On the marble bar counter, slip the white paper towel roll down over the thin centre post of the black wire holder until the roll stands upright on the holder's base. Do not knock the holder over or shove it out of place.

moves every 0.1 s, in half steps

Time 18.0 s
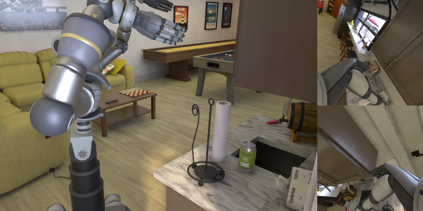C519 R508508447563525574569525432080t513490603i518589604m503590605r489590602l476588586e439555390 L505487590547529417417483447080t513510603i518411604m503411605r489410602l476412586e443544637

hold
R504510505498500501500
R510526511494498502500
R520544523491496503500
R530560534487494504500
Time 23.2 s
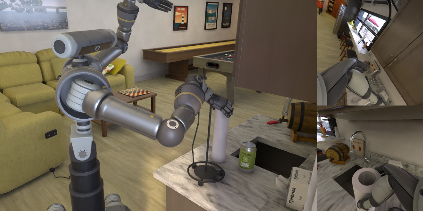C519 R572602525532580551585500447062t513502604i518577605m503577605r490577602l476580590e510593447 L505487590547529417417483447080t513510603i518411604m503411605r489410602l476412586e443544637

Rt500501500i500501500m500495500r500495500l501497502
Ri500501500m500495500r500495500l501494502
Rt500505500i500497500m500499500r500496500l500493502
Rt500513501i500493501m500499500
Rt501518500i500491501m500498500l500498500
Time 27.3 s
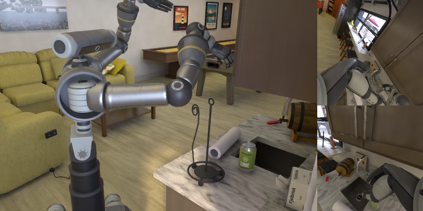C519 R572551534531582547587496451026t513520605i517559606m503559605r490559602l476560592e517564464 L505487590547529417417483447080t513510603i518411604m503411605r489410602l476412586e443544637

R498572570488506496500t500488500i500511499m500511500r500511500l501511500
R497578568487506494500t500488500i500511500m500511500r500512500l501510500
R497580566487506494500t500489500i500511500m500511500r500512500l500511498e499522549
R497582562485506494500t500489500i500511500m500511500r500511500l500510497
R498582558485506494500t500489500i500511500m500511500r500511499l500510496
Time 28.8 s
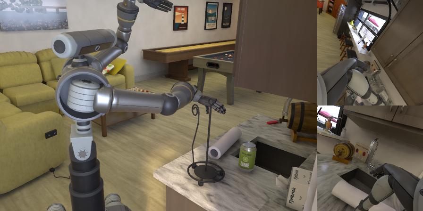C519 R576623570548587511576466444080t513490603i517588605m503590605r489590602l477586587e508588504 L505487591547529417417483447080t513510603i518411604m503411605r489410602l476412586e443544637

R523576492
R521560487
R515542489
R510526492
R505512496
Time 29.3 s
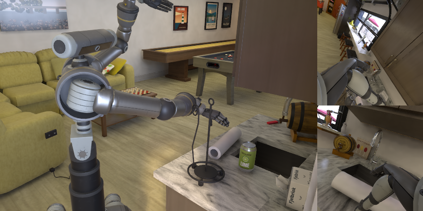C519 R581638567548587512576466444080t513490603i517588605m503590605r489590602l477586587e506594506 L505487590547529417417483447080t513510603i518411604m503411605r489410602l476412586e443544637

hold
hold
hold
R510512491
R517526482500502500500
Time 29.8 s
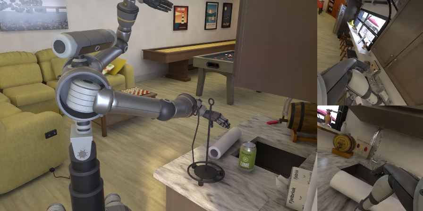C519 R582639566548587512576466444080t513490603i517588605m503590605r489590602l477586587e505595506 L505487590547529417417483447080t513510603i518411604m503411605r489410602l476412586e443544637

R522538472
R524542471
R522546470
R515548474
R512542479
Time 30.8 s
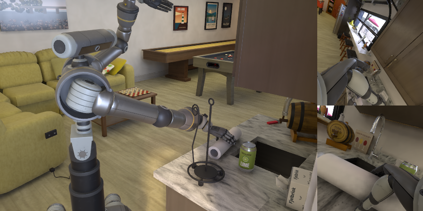C519 R589658556548587511575466444080t513490603i517588605m503590605r489590602l477586587e502603507 L505487590547529417417483447080t513510603i518411604m503411605r489410602l476412586e443544637

hold
Rt500501501i500498501m500498500r500498500l499498501
Rt500505501i500495501m500495500r500495500l499499501
Rr500495500
R500500500t500506501i500496500m500496500r500495500
Rt500506501i500497500m500496500r500495500
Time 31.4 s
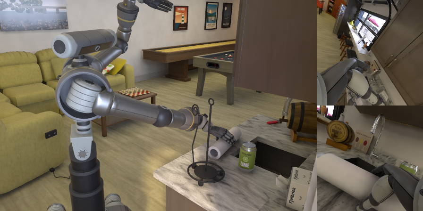C519 R589658556548587511575466444074t513496605i517581606m503584605r490583602l476585588e502603507 L505487590547529417417483447080t513510603i518411604m503411605r489410602l476412586e443544637

Rt500505500i500497500m500495500r500495500
Rt500504500i500497500m500495500r500495500
Rt500503500i500497500m500495500r500495500
Rt500504500i500497500m500495500r500495500
Rt500499500i500502500m500495500r500495500
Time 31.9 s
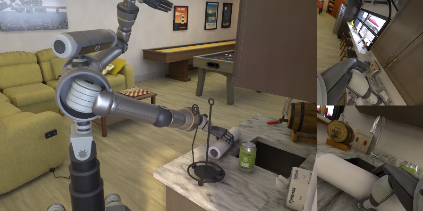C519 R589658556548587511575466444064t513501605i517578606m503577605r490576602l476585588e502603507 L505487590547529417417483447080t513510603i518411604m503411605r489410602l476412586e443544637

Rt500499500m500495500r500495500
Rt500502500i500501500m501500500r500498500
Rt500510501i500496500m500501500
Rt500515500i500493500m500498499r500498500l500499500
Rt500516500i500492500m500496499
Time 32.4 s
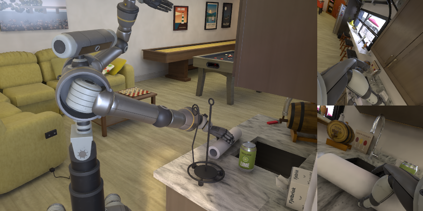C519 R589658556548587511575466444060t513503605i517577605m503575605r489574602l477583588e502603507 L505487590547529417417483447080t513510603i518411604m503411605r489410602l476412586e443544637

Rm500495500l500501499
Rt500515500i500492501m500494500r500496500l500490504
Rt500515499i500492500l500489504
hold
R498498501r500496500
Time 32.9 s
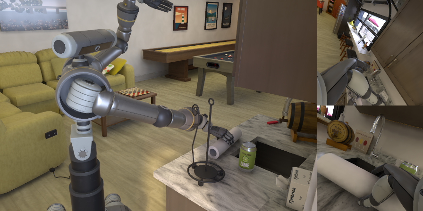C519 R589658556548587511575466444056t514505605i517574605m503573605r489572602l476574591e502603507 L505487590547529417417483447080t513510603i518411604m503411605r489410602l476412586e443544637

R496488506
R494474513
R489456518e515478493
R483442525e518470492
R480426530t498513499r501496500
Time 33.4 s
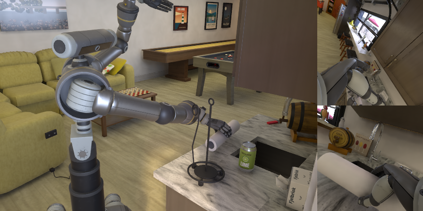C519 R586647561548587511575466444054t514506605i517574605m503572605r489571602l476574591e505598505 L505487590547529417417483447080t513510603i518411604m503411605r489410602l476412586e443544637

R477416533
R477406533
R478402530502500499500r500497500l501499500
R479398526506498498500e518452492
R481398519512496498500m501496500e521452480
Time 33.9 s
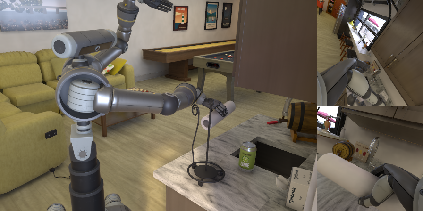C519 R580620569549586514575467443054t513506605i517574605m503572605r490570602l477573591e509588504 L505487591547529417417483447080t513510603i518411604m503411605r489410602l476412586e443544637

R481398513518492496500l500499500
R483396506525490494500
R485398499531488492500
R487400494533488491500e519474443
R487404487533488491500e517476442
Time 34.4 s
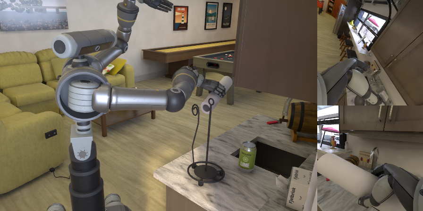C519 R576593570551576540579476444053t513506605i517573605m504572605r490570602l477573591e514579492 L505487590547529417417483447080t513510603i518411604m503411605r489410602l476412586e443544637

R487404481533488491500e513480439
R489408472533488491500e510486436
R491408465535486491500e508490434
R490412457535486491500e505494431
R490416451533488491500e502498430
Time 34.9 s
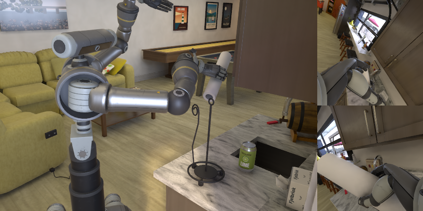C519 R573567562551554567584487448053t513506605i517573605m504572605r490570602l477573591e517576474 L505487590547529417417483447080t513510603i518411604m503411605r489410602l476412586e443544637

R490420444533488491500e499502427
R490426438535486491500e493506422
R489432430535486491500e488510420
R486438425533488491500e483514417
R484444421532488489500e479518416
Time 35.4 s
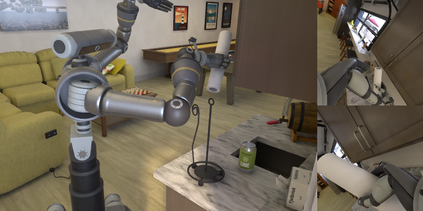C519 R570549546546528584589494454053t513506605i517573605m504572605r490570602l477573591e515577453 L505487590547529417417483447080t513510603i518411604m503411605r489410602l476412586e443544637

R485450416535488491500e472522415
R483458411535488491500e465524413
R481464410533486491500e457524413
R476472409533486491500e450524413
R474476408535488491500e442524414
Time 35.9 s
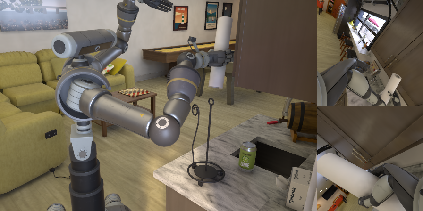C519 R563536520535493593594499465053t513506605i517573605m504572605r490570602l477573591e504583430 L505487590547529417417483447080t513510603i518411604m503411605r489410602l476412586e443544637

R474484408535488491500
R472490408533488491500
R470498415529488492500e434534440
R471500425525490492500e442542458
R474502441517494494500e450538470
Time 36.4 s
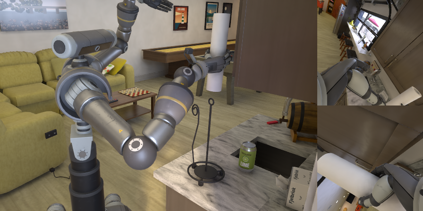C519 R555533499525468591597500474053t513506605i517573605m504572605r490570602l477573591e487592412 L505487590547529417417483447080t513510603i518411604m503411605r489410602l476412586e443544637

R478504453509496497500e459526478
R482502466506498498500e469518483
R488504477e480510490
Re490504495
R499500498
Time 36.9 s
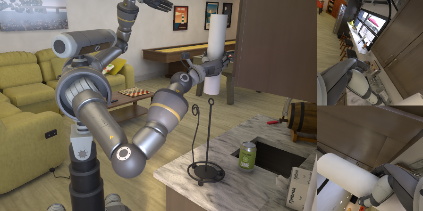C519 R551534491522463590597500476053t513506605i517573605m504572605r490570602l477573591e479596407 L505487590547529417417483447080t513510603i518411604m503411605r489410602l476412586e443544637

hold
R500500500
R502502499
R503510497
R503520497e495522504
R503526497e494530508
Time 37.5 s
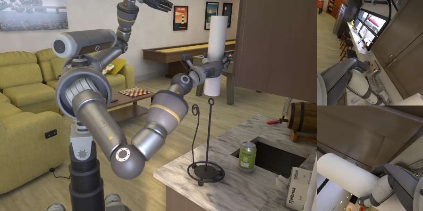C519 R552535490523463590597500476053t513506605i517573605m504572605r490570602l477573591e479598408 L505487591547529417417483447080t513510603i518411604m503411605r489410602l476412586e443544637

R502526499e492530509
R500526500e489524506
R497528499e489522504
R500528500e488520502
R501528502e489518504
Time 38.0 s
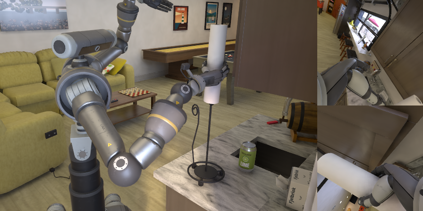C519 R552543490523463590597500476053t513506605i517573605m504572605r490570602l477573591e476604409 L505487590547529417417483447080t513510603i518411604m503411605r489410602l476412586e443544637

R500532500e487522504
R498542501e481530506
R498560501e473540509
R496574501499500498500e464548512
R496588501e459554516
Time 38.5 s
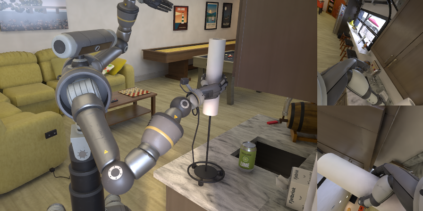C519 R551557490522463590597499476053t513506605i517573605m504572605r490570602l477573591e470614411 L505487590547529417417483447080t513510603i518411604m503411605r489410602l476412586e443544637

R498594501501500497500e456554519
R498598501
R499598503499500498500i501495501m499497500l499500500
R500598500
R500598500t500516499i500492500m500494500l500499500
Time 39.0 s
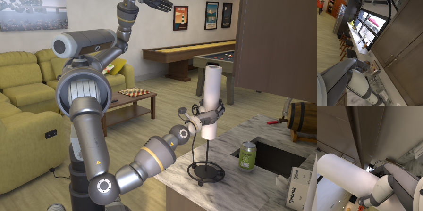C519 R551583490522463590597498476054t513506605i518573606m503572605r490570602l476574591e458627416 L505487590547529417417483447080t513510603i518411604m503411605r489410602l476412586e443544637

R500598500
R499598503
R499594503
R501590502
R500578500
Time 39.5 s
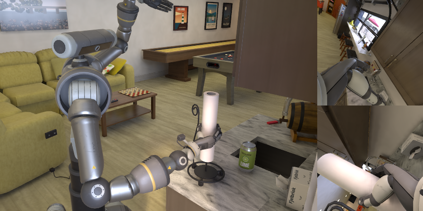C519 R551609491522463590597498476052t513506605i517572606m503570606r490570602l476573591e450634422 L505487590547529417417483447080t513510603i518411604m503411605r489410602l476412586e443544637

R500562500e489516518
R500546500e492514515
R500536500
R500526500
R500518500
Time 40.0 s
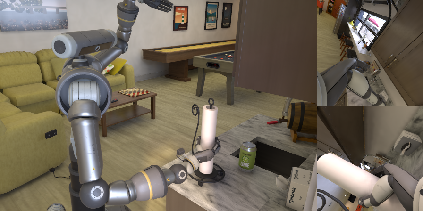C519 R551621491522463590597498476052t513506605i517572606m503570606r490570602l476573591e449637425 L505487591547529417417483447080t513510603i518411604m503411605r489410602l476412586e443544637

R500510500
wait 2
Rt500512499i500495500m500497499l500499500
Rt500504500i500498500m500499500r500499500
Rt500499500i500501500m500501500r500501500l500501500
hold
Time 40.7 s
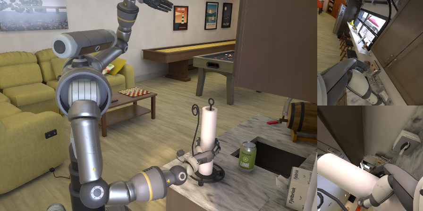C519 R551623491522463590597498476056t514504605i518573606m503571606r490570602l476573591e449637426 L505487590547529417417483447080t513510603i518411604m503411605r489410602l476412586e443544637

Ri500501500m500501500r500502500l500502500
Rt499500500i500501500m500501500l500502500
Rt500498500i500503500m500503500r500503500l500503500
Rt499494500i500507500m500509500r500508500l501504499
Rt499490500i500510500m500511500r500512500l500509496
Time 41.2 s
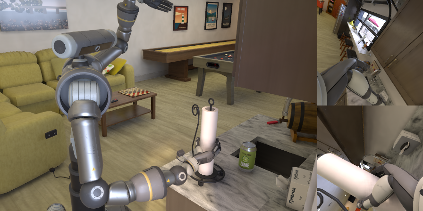C519 R551623491522463590597498476067t513499605i518580606m503578606r490577602l477578590e448637426 L505487590547529417417483447080t513510603i518411604m503411605r489410602l476412586e443544637

Rm500510500r500510500
Rt500496500r500506500
Rm500502499
R499500498t500499500i500502500m500502500r500503500l500502499
R497500486t500497499i500504499m500504500r500505500l500503499
R494500468t500497499
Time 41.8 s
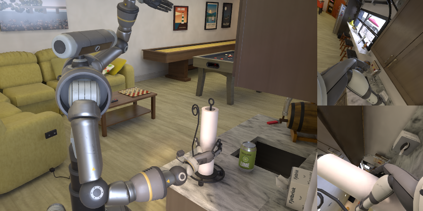C519 R551623490522463590597498476080t512492604i518586605m503587606r489587603l476586587e448637425 L505487590547529417417483447080t513510603i518411604m503411605r489410602l476412586e443544637

R487498449
R483494436
R481488422
R480484414
R482480420
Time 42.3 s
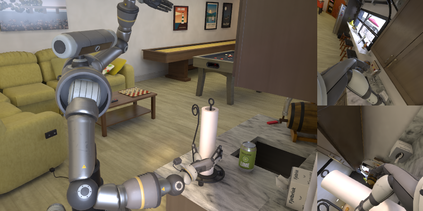C519 R547621474522463590597498476080t512490603i518589604m503589606r489590602l476588586e442628413 L505487591547529417417483447080t513510603i518411604m503411605r489410602l476412586e443544637

R485480435e477468468
R489484455
R493488473
R497492486
hold
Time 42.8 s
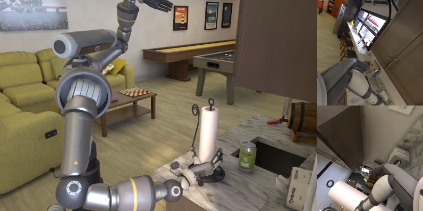C519 R544616460522463590597498476080t512490603i518589604m503589606r489590602l476588586e438622407 L505487590547529417417483447080t513510603i518411604m503411605r489410602l476412586e443544637

hold
hold
hold
hold
hold
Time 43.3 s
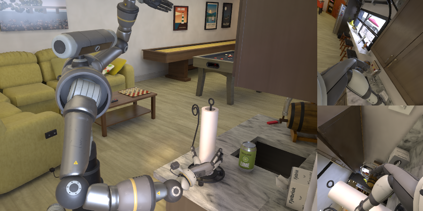C519 R544616460522463590597498476080t512490603i518589604m503589606r489590602l476588586e438622407 L505487590547529417417483447080t513510603i518411604m503411605r489410602l476412586e443544637

hold
hold
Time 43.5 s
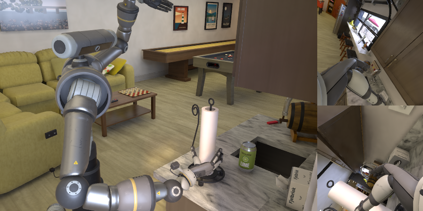C519 R544616460522463590597498476080t512490603i518589604m503589606r489590602l476588586e438622407 L505487590547529417417483447080t513510603i518411604m503411605r489410602l476412586e443544637

hold
hold
hold
hold
hold
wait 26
done
